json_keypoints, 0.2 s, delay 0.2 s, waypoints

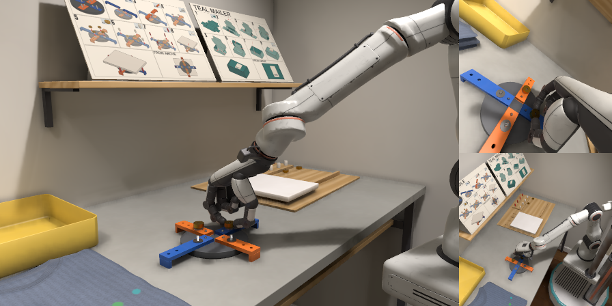R 436 422 25, 0 -1 -100, 97 22 -1, 7, tips 20 45 155, 29 85 157, 9 62 104, -14 59 94, -30 57 84. Base. Camera -263 913 358, 81 -56 -18, -57 -82 0
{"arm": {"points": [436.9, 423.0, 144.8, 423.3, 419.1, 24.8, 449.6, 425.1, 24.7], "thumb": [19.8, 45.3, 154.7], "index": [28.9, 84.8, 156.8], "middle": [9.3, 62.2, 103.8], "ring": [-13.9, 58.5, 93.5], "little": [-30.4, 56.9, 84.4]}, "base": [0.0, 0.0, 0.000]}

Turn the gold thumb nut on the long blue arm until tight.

{"arm": {"points": [436.9, 422.8, 144.5, 419.8, 418.4, 24.6, 452.8, 426.1, 24.4], "thumb": [24.2, 39.9, 154.7], "index": [25.6, 90.0, 156.7], "middle": [9.3, 62.2, 103.4], "ring": [-13.9, 58.6, 93.2], "little": [-30.1, 56.9, 84.4]}, "base": [-0.2, 0.4, 0.000]}
